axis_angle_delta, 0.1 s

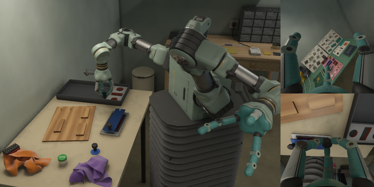R 400 -328 139, 1 -1 -100, -83 -56 0, 23, tips 0 -20 146, 17 10 146, -16 9 145. L 245 600 480, 87 49 -7, 48 -87 -13, 142, tips 0 82 147, 71 -41 147, -71 -41 147. Base. Camera 601 1049 915, -25 -83 -49, -96 29 -2

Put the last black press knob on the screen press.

right position: -5.8 2.7 -2.0; rotation: 0.11 0.12 0.99 4.6; gripper: 0.8; thumb: 0.0 1.2 -0.5; index: -1.4 -0.9 -0.7; middle: 1.3 -0.7 -0.7
base: 0.0 0.0 0.0
